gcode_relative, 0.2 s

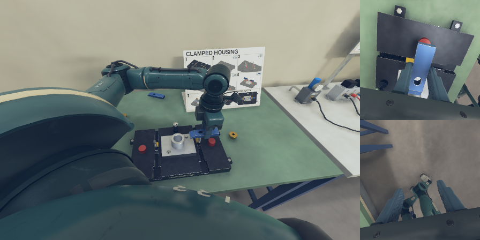R 322 -398 183, 0 1 -100, -63 -78 -1, 61. L 384 194 111, 0 0 -100, -66 -76 0, 28. Base. Head 42 46. Camera 89 54 493, 52 47 -72, 67 -74 0

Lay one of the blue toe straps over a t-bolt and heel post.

T2 G91 G1 X-0.3 Y-0.6 Z-4.7 A0.2 B0.2 C0.3 S0.5
